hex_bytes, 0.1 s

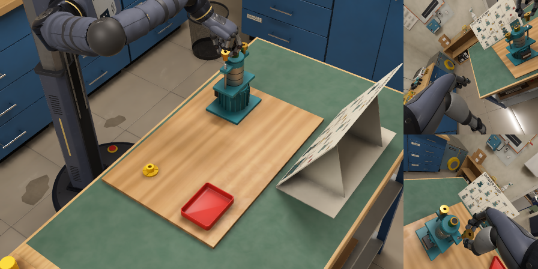R 41 989 1370, 0 100 0, 98 0 -21, 19, tips 15 30 124, 24 63 125, 6 65 125, -11 43 56, -22 42 51. L 13 930 1802, 0 100 0, -89 0 45, 96, tips 15 12 123, 21 -106 124, 4 -106 125, -13 -107 122, -28 -104 102. Base. Camera 1261, -2 70 71, 100 3 0

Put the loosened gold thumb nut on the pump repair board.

7D87B976B7FF80385EF447FF8217EA800800800800800800800800800800800800800800800800800800000800800800800800800800800800800800800800800800800800800
